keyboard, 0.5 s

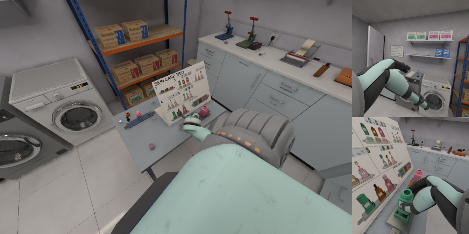R 83 573 448, -36 81 46, 79 0 61, 25, tips 13 20 104, 20 58 106, 6 58 105. L -517 185 -223, -9 46 88, 91 40 -12, 81, tips 13 10 103, 18 -89 104, 3 -89 105. Base. Head -49 51. Camera 655, 0 78 63, 100 -1 0

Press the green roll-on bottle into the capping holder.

R> a1 f1 x15
